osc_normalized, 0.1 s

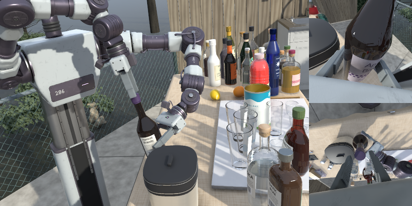R 419 110 339, 15 14 -98, -78 62 -3, 46. L 447 121 151, 5 -92 -39, -99 1 -15, 74. Camera 1226 -317 678, -78 49 -39, 57 81 -13

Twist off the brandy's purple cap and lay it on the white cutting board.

[0.004, 0.001, -0.013, 0.000, 0.000, 0.000, 0.12, 0.000, 0.000, 0.000, 0.000, 0.000, 0.000, -0.24]
